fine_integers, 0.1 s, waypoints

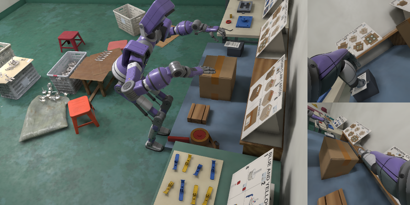R 509 -269 276, 15 21 -97, 69 68 25, 30, tips 55 104 74, 27 143 97, 4 153 102, -17 145 98. L 509 421 152, 60 -5 -80, -80 5 -60, 44, tips 15 -17 124, 21 -76 125, 4 -76 125, -12 -77 122. Base. Camera 856 -1526 1326, -35 65 -67, 93 35 -14
50880,-26946,27594,11813,28225,3837,2959,5516,10369,7433,2685,14339,9666,420,15317,10187,-1724,14455,9844,50926,42135,15228,-18032,19215,-6479,4370,1517,-1737,12411,2083,-7629,12518,407,-7585,12500,-1246,-7692,12152,0,0,0

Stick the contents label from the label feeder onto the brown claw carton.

50731,-27398,26548,8863,29383,4352,2900,5484,10373,7454,2710,14272,9730,478,15290,10214,-1730,14454,9837,50912,46638,11283,-17596,18868,-6943,4405,1498,-1777,12420,2083,-7548,12517,408,-7678,12498,-1247,-7718,12148,1,-112,0
